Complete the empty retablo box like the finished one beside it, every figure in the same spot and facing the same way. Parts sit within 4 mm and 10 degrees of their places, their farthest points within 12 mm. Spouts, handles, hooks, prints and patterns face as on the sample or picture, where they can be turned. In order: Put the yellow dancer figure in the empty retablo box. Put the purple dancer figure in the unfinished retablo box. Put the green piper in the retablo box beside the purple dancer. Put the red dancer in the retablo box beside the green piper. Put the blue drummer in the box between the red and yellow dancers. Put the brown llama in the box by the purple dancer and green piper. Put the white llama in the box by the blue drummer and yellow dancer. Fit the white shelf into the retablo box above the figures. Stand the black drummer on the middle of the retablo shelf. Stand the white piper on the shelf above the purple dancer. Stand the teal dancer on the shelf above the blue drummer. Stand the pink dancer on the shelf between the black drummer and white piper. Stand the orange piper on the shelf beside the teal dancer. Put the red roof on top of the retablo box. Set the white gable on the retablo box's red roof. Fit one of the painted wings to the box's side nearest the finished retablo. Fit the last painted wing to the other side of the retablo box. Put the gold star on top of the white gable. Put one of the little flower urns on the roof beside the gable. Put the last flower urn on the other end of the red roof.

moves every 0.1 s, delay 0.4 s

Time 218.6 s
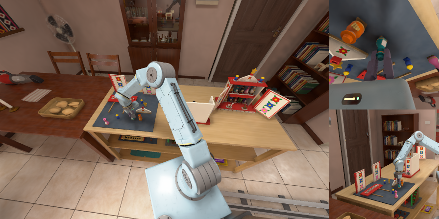C549 R438663374500600499433499426013e497561350 E481549

hold
hold
hold
R500497500500502500500
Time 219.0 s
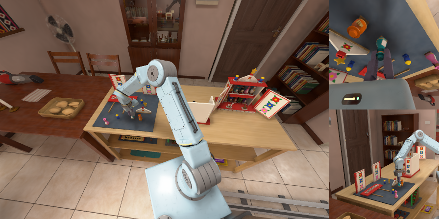C549 R438658374500600499433499426013e498558349 E481549

R502492500500504500500
R506484501500508500500
R512476502500512500500
R518468503500515500500
R524463504500517500500
